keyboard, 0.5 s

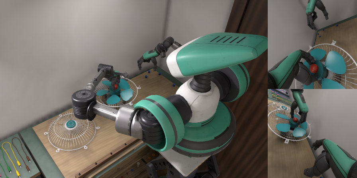R 120 925 1235, -1 100 -1, -98 -1 19, 76, tips 15 1 124, 24 92 125, 6 92 125, -10 40 66, -21 39 60. L -76 957 1096, 0 100 0, -26 0 -97, 37, tips 15 -20 124, 24 -72 125, 6 -72 125, -10 -40 62, -22 -40 56. Base. Camera 1159, 2 67 75, 100 -4 0

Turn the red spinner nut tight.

L> a1 s1 q49 x1 ring 0 0 3 little 0 0 1
